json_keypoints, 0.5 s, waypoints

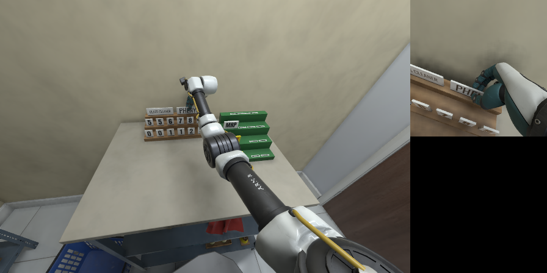R 777 -312 122, 19 29 -94, 93 -36 8, 10, tips 15 34 124, 23 60 125, 6 59 125, -10 40 66, -21 39 60. Base. Head -28 35. Camera 122 -45 513, 66 -38 -65, -47 -88 5
{"arm": {"points": [753.8, -346.9, 234.3, 762.7, -306.1, 120.8, 791.0, -316.9, 123.2], "thumb": [15.1, 34.3, 124.4], "index": [23.4, 60.1, 125.2], "middle": [6.0, 59.4, 125.3], "ring": [-9.9, 40.4, 66.1], "little": [-21.3, 39.1, 59.7]}, "base": [0.0, 0.0, 0.000], "head": [-0.492, 0.615]}

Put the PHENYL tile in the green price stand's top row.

{"arm": {"points": [755.1, -347.7, 228.7, 768.4, -308.5, 115.6, 787.5, -315.8, 117.2], "thumb": [15.2, 40.2, 124.1], "index": [23.5, 51.6, 125.3], "middle": [6.1, 52.9, 125.1], "ring": [-9.9, 40.8, 66.1], "little": [-20.7, 39.1, 59.9]}, "base": [-0.2, 0.0, 0.000]}
